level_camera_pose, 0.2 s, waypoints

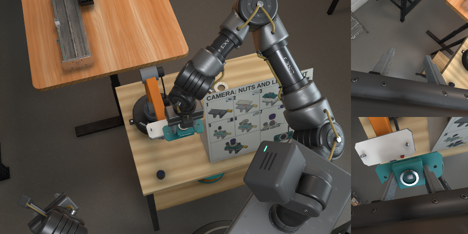R 27 1032 535, 0 100 0, 96 0 28, 53. L -339 951 253, -47 77 44, 69 0 73, 60. Base. Camera 1308, 0 87 48, 100 0 0
R507758384500600500596500528053 L415738313453577544569500573060 B500500500

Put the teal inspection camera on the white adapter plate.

R503758386500600500596500528044
